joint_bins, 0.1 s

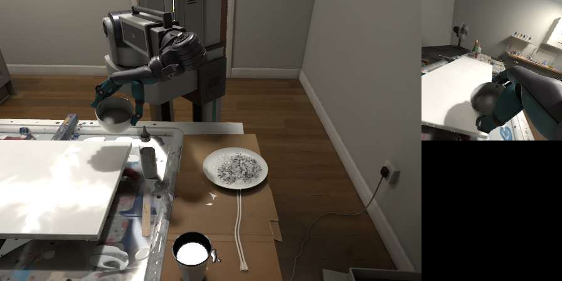R joints -74 98 47 -62 -109 117, 368 420 169, 51 -3 -86, 53 -78 34, 83, tips 15 -1 122, 21 99 120, 4 96 123, -12 94 120, -28 94 102. Torso joints 486. Camera 669 1051 556, -57 -58 -58, -72 70 1

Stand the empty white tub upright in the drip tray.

123 123 121 132 128 150 188 128 128 128 128 128 128 128 128 128 128 128 128 128 128 128 128
